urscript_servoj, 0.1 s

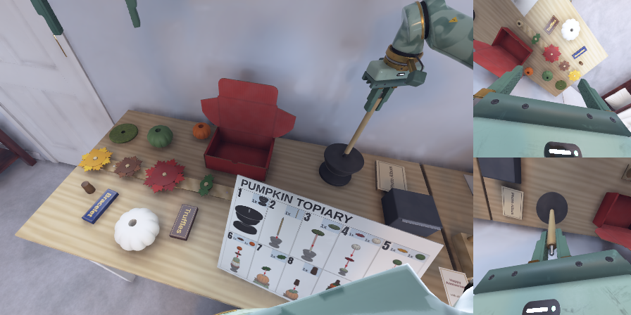R joints 83 64 -78 72 -132 111 158, 491 -506 1096, 0 -1 -100, 12 99 0, 15. L joints 119 6 -98 43 162 -134 88, 554 96 1336, -1 0 -100, 0 100 0, 110. Torso joints 441. Base. Head -15 50. Camera 110 -20 1474, 61 -16 -77, -26 -97 0
servoj([1.4466, 1.1196, -1.3551, 1.2503, -2.3011, 1.9452, 2.7533]) # right
rq_move(220) # right
servoj([2.0812, 0.1048, -1.7046, 0.7534, 2.8202, -2.3432, 1.5400]) # left
rq_move(0) # left
set_torso([0.441])
set_base([0.000, 0.000, 0.0000])
set_head([-0.2614, 0.8801])

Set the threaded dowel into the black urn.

servoj([1.4423, 1.1238, -1.3552, 1.2572, -2.2963, 1.9397, 2.7424]) # right
rq_move(239) # right
servoj([2.0819, 0.1066, -1.7045, 0.7560, 2.8205, -2.3430, 1.5407]) # left
set_base([0.000, 0.000, 0.0002])
